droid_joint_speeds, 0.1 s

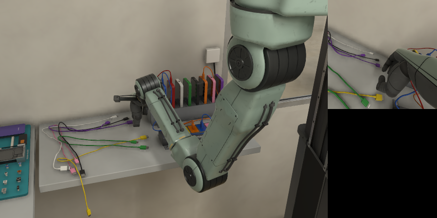R joints 61 18 99 -12 -75 24, 368 -570 898, 11 -11 -99, 9 -99 12, 6, tips 22 38 129, 24 74 131, 8 52 90, -14 49 79. Torso joints 645. Camera 285 672 1612, -2 -88 -47, -100 2 -1

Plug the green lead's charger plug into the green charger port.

[-0.14, -0.44, 0.78, -0.38, -0.70, 0.62, 0.95, 0.000, 0.000, 0.000, 0.000, 0.000, 0.000, 0.000, 0.000, 0.000, 0.000, 0.000, 0.000, 0.000]
